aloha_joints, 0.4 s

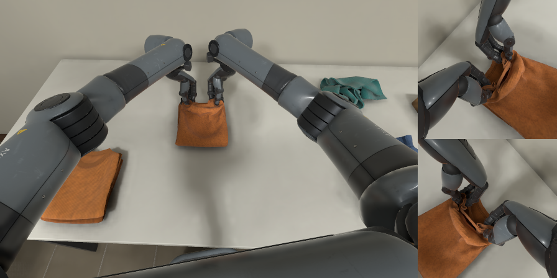R joints 57 27 -44 57 68 -81 20, 649 -120 848, -57 11 -81, 80 28 -53, 0, tips 15 43 121, 24 56 124, 6 58 124, -13 52 121. L joints 73 11 -64 39 82 -69 5, 656 -17 846, -46 7 -88, -71 56 42, 0, tips 16 -45 121, 24 -57 124, 6 -58 124, -13 -52 121. Torso joints 658. Base. Head -9 56. Camera 121 -11 1401, 55 -9 -83, -16 -99 0
[1.268, 0.195, -1.121, 0.679, 1.438, -1.200, 0.094, 0.00, 0.016, -0.045, 0.121, 0.024, -0.057, 0.124, 0.006, -0.058, 0.124, -0.013, -0.052, 0.121, 0.995, 0.466, -0.777, 0.992, 1.186, -1.419, 0.355, 0.00, 0.015, 0.043, 0.121, 0.024, 0.056, 0.124, 0.006, 0.058, 0.124, -0.013, 0.052, 0.121, 0.658, 0.000, 0.000, 0.000, -0.157, 0.979]

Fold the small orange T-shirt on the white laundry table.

[1.249, 0.237, -1.126, 0.764, 1.413, -1.184, 0.134, 0.16, 0.017, -0.030, 0.124, 0.025, -0.063, 0.125, 0.006, -0.061, 0.124, -0.014, -0.061, 0.121, 0.977, 0.482, -0.776, 1.039, 1.166, -1.405, 0.373, 0.16, 0.017, 0.030, 0.124, 0.025, 0.062, 0.124, 0.006, 0.062, 0.124, -0.014, 0.061, 0.121, 0.658, 0.000, 0.000, 0.000, -0.156, 0.977]
